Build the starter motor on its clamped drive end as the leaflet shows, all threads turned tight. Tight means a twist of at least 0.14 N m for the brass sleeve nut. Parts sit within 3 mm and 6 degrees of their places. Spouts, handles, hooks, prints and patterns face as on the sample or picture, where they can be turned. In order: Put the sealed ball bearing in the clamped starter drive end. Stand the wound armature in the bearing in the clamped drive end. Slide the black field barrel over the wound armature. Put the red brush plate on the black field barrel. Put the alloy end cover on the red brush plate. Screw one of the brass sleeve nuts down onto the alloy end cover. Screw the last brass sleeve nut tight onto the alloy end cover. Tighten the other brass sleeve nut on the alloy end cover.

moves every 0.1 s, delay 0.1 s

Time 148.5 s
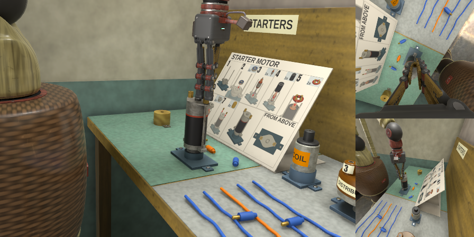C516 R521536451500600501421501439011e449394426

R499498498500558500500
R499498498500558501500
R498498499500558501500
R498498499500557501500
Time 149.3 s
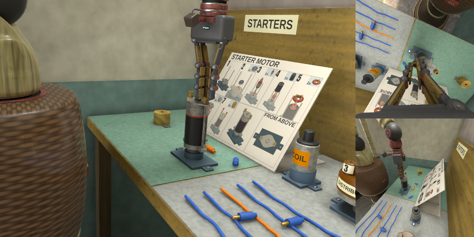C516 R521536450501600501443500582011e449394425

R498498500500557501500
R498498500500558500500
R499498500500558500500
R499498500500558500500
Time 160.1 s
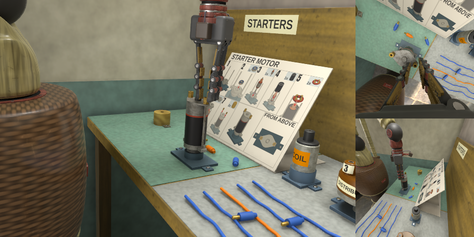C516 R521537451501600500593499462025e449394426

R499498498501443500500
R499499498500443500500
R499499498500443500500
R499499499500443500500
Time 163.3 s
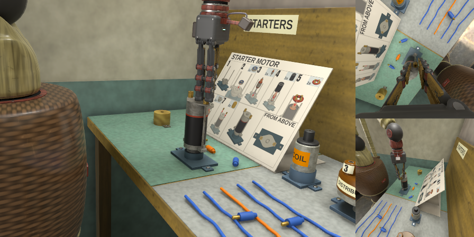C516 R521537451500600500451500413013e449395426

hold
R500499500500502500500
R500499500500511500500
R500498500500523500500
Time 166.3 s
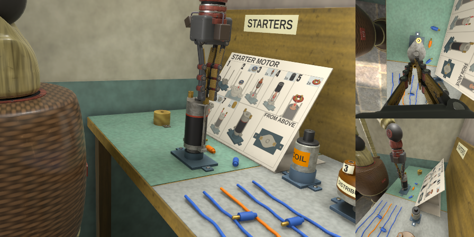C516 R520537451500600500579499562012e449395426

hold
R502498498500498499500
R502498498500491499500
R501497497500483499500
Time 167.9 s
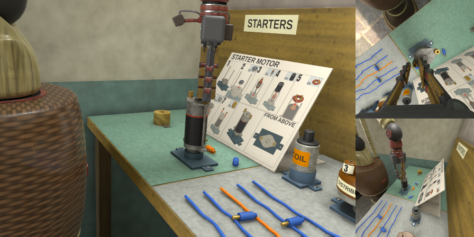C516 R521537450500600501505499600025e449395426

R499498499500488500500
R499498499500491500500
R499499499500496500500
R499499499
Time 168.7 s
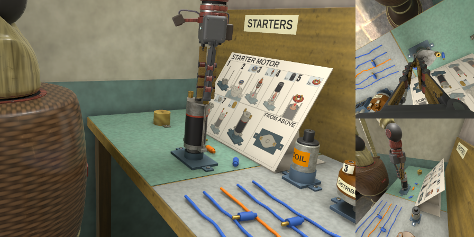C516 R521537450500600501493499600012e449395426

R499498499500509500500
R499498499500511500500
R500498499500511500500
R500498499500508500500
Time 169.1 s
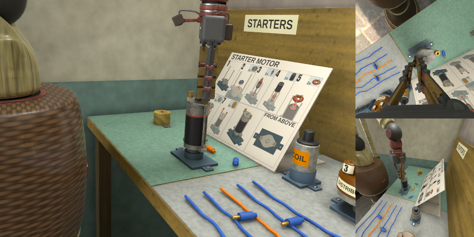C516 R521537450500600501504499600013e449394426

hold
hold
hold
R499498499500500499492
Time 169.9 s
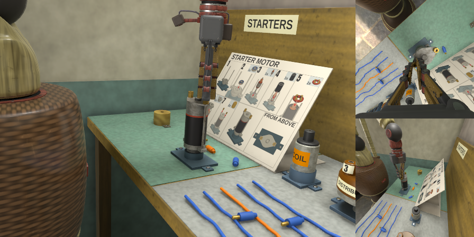C516 R521537450501600500524500597012e449394426

R499498500501539500500
R500498499501536500500
R500498499501528500500
R501498498500516500500
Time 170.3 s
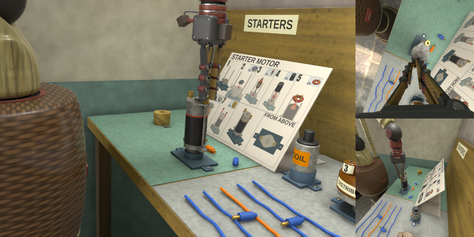C516 R520537451500600501561499579012e449394426

R501498498
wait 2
R501498498500500500512
hold
R501498498500501499500
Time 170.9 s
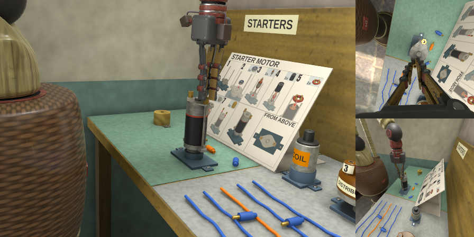C516 R520537451500600501566500575012e449395426

hold
R501498498
R501498498500497500500
R501498498500488500500
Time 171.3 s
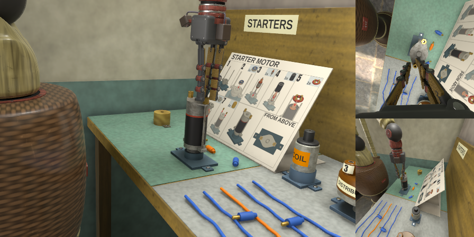C516 R520537451500600501567499575023e449395426

R501498498500477499500
R501498498500462499500
R501498498500452499500
R501499498500455500500
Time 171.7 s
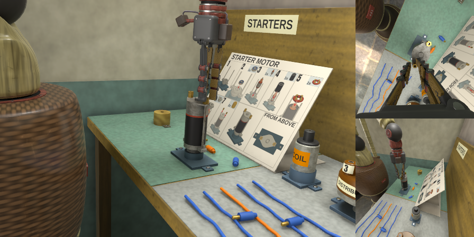C516 R520537451500600501533499594024e449394426

R500499498500467500500
R499499498500482500500
hold
hold
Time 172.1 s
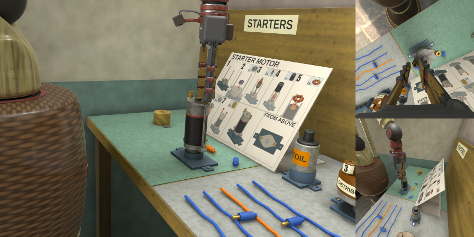C516 R521537450500600500494500600025e449394426

hold
R499499500501501500483
hold
R498499499500501500500
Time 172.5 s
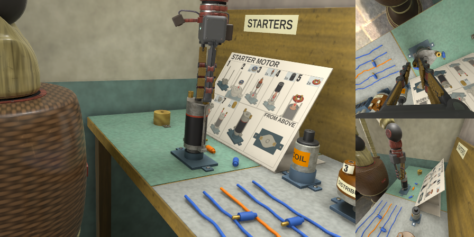C516 R521537450500600501494499600024e449394426

R499498498
hold
hold
hold
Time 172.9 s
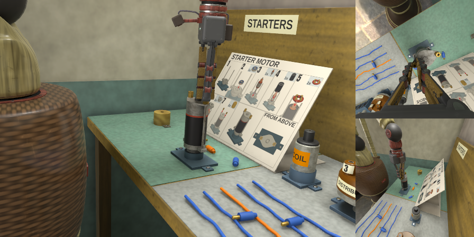C516 R520537450500600501495499600013e449394426

hold
R499498499500504500500
R499498499500508500500
R499498499500511500500
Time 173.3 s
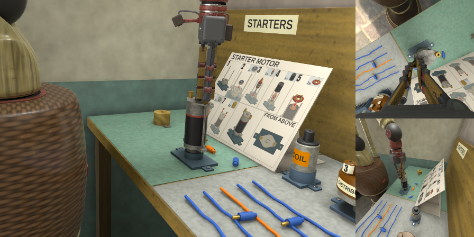C516 R520537450500600501498499600012e449394426

R500498499500512500500
hold
Re499503499
hold
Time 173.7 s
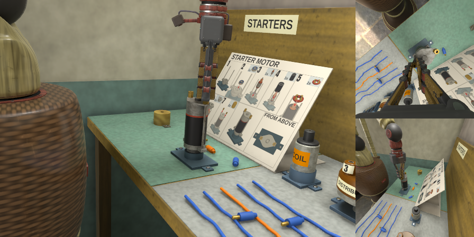C516 R520537450500600501509499600012e449395426

hold
R500498498500502500524
hold
hold
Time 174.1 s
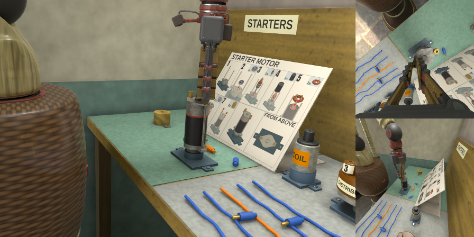C516 R520537450500600501510499600012e449395426

hold
hold
R499496499
R499493499
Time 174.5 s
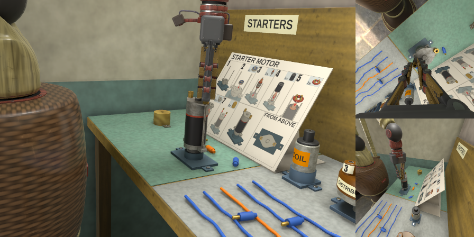C516 R521537450500600501510499599024e449395425

R498489500500499499500
R498488501500493499500
R496488504500486500493
R495491508500476501500
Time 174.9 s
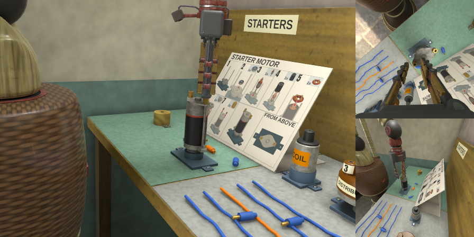C516 R520533451501600501504499600037e446393425

R494494511500467501500
R494496512501462500500
R493496512501460500500
R493496512501460500500
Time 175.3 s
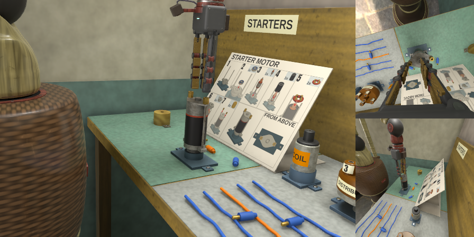C516 R518531456500600501452499588029e444393426

R493496512500460500500
R493497512500460500500
R493497512500460500500
R492497512501460500500
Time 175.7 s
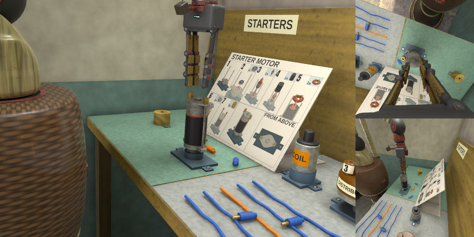C516 R515530461500600500416500554030e443392428

R493497512501460501500
R493499510500464501500
R494503509500469500500
R496509506501478500500
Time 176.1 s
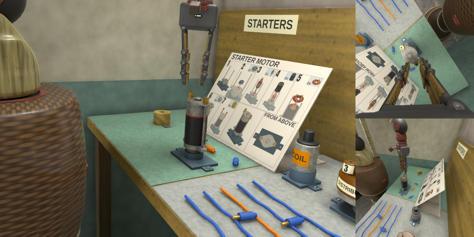C516 R512530466499600500400499504030e443392430

R497513502501487500500
R499513500
R500510499
R499505498
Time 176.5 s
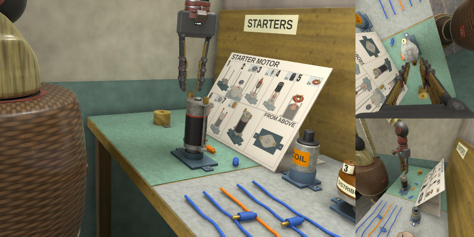C516 R512535468499600500401499487030e446394431

R499502498
hold
hold
R500498499
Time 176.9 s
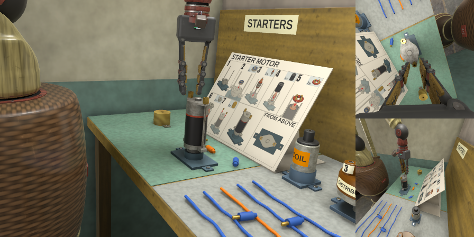C516 R512537468500600500401500488030e446395431

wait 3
R500498498500501500478
R501498498
hold
hold
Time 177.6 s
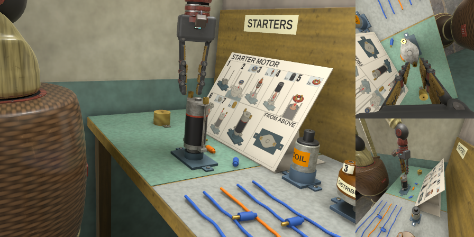C516 R512537467499600500401499488023e446395432

hold
hold
hold
R501498499500502500500
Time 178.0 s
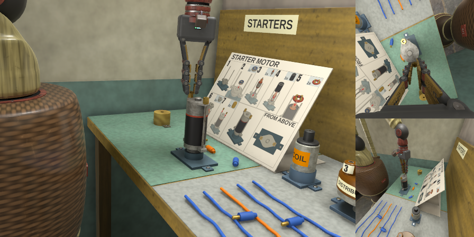C516 R512537467499600500401499488012e446395432

R500498498500511500500
R500498498500524499492
R500498498500540499500
R500498498500552499500
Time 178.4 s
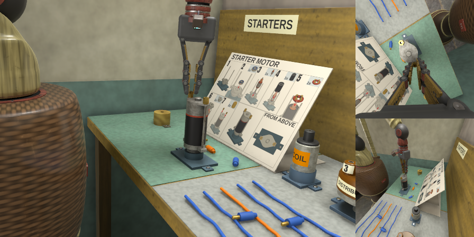C516 R512537467500600500401499511011e446395431

R500498499500558500500
R500499499500559500500
R500499499499559500500
R500499499499559500500
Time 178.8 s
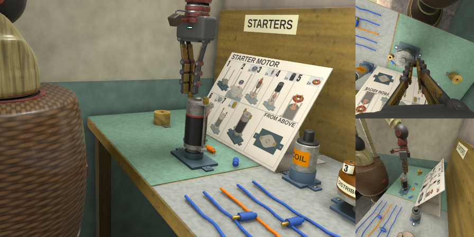C516 R512537467500600501439499579011e446395431

R500499499500559499500
R500499499500560499500
R500499499500560499500
R500499500500558500500
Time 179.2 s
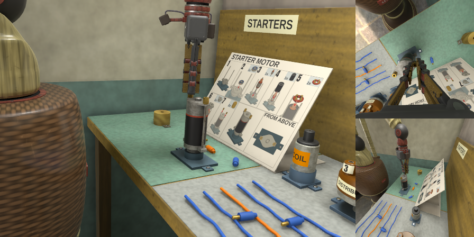C516 R512537467500600500527500596011e446394432

R500499500500549500500
R500499500500537499500
R500499499500521499500
R501499499
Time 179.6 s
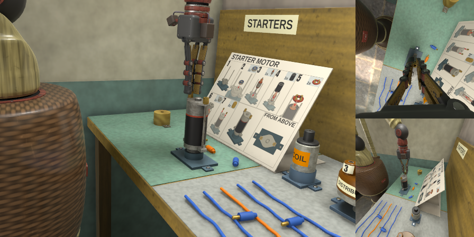C516 R512537467500600500571500571012e446394432

hold
hold
R501499499501502500524
hold
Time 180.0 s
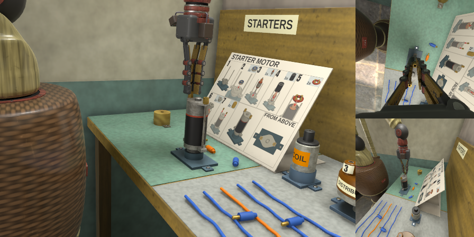C516 R512537467500600500572500569012e446394432

hold
hold
hold
R499497497
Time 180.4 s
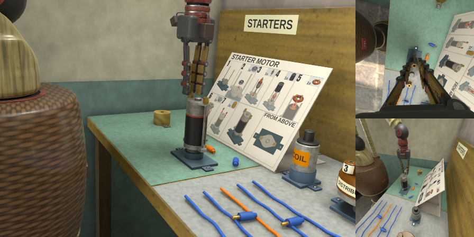C516 R512537468500600500573500568033e446395432

R498496498
R498494498
R497491498500500499500
R496487497501500498540
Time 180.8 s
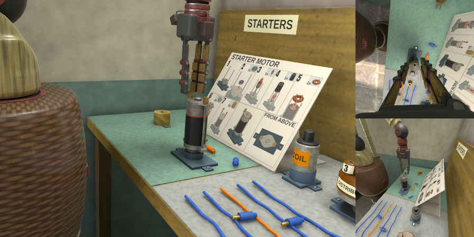C516 R512535467500600500573499568036e445394431

R492483495502500495540
R488480492504500493540
R481478489505500490540
R477477487507500488540
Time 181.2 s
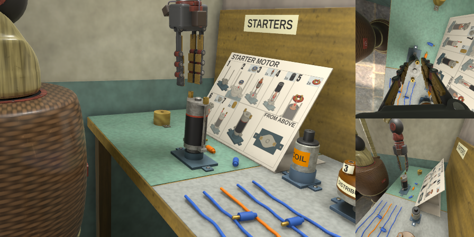C516 R506527464512599506572487568051e431389424

R475478486507499487500
R476479486507499487500
R479482488506500489500
R483485490504500492500
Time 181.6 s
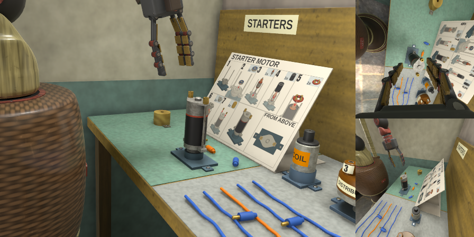C516 R497520460528595515568469566080e408387411

R487490492502500495500
R491493494502500497500
R494496496501500499500
R497497497
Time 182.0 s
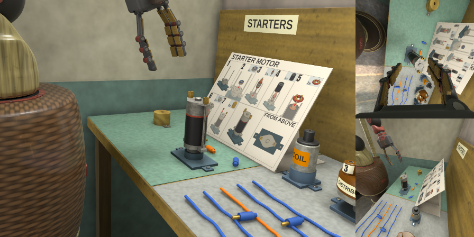C516 R493517457533592518566463565080e399387406

R498498498
hold
hold
hold
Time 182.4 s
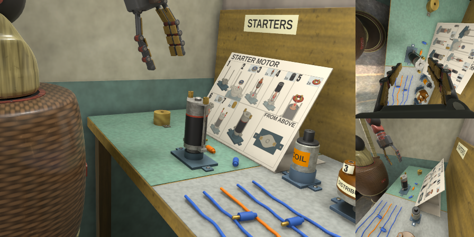C516 R493517457533593518566464566080e399387406

hold
hold
hold
hold
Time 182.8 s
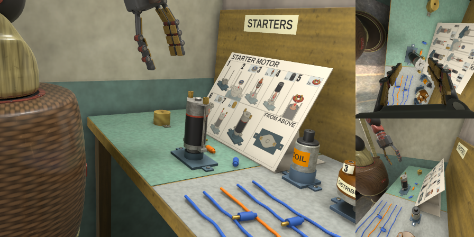C516 R493517457533593518566464566080e399387406

hold
hold
hold
hold
